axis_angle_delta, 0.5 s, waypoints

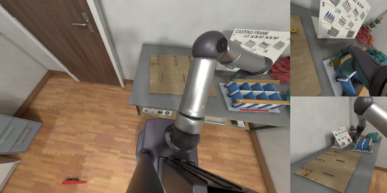R 502 -390 117, -1 2 -100, 72 -70 -2, 20, tips 15 30 124, 24 64 125, 6 65 125, -10 42 56, -22 42 51. Base. Camera 4 161 671, 44 6 -90, 14 -99 0

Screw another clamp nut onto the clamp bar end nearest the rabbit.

position: 0.0 0.1 0.1; rotation: -0.02 0.01 -1.00 61.8; gripper: 0.5; thumb: 0.1 1.2 -0.3; index: -0.1 -0.6 -0.1; middle: 0.0 -0.6 -0.2; ring: 0.0 0.0 0.0; little: 0.0 0.0 0.0
base: 0.0 0.0 0.0
